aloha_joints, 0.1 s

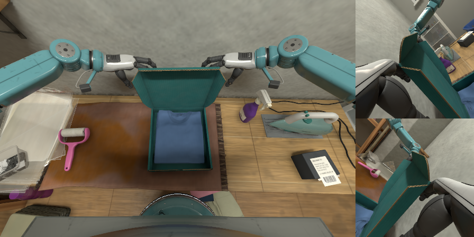R joints 86 48 -71 82 130 -47 -74, 648 -143 312, 9 43 -90, 19 88 44, 96, tips 15 -13 123, 22 106 124, 4 106 125. L joints 84 49 -70 88 125 -42 -68, 642 135 312, 12 -42 -90, -24 87 -44, 96, tips 15 12 123, 21 -106 124, 4 -106 125. Torso joints 13. Base. Head 0 65. Camera 285 0 725, 42 0 -91, 0 -100 0
[1.461, 0.859, -1.215, 1.534, 2.182, -0.729, -1.194, 1.00, 0.015, 0.012, 0.123, 0.021, -0.106, 0.124, 0.004, -0.106, 0.125, 1.503, 0.836, -1.246, 1.439, 2.272, -0.814, -1.298, 1.00, 0.015, -0.013, 0.123, 0.022, 0.106, 0.124, 0.004, 0.106, 0.125, 0.013, 0.000, 0.000, 0.000, 0.002, 1.136]

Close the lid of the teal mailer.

[1.414, 0.954, -1.249, 1.718, 2.133, -0.592, -1.118, 1.00, 0.016, 0.012, 0.123, 0.021, -0.106, 0.124, 0.004, -0.107, 0.125, 1.454, 0.937, -1.269, 1.638, 2.225, -0.679, -1.223, 1.00, 0.015, -0.013, 0.123, 0.022, 0.106, 0.124, 0.004, 0.107, 0.125, 0.012, 0.000, 0.000, 0.000, 0.005, 1.136]
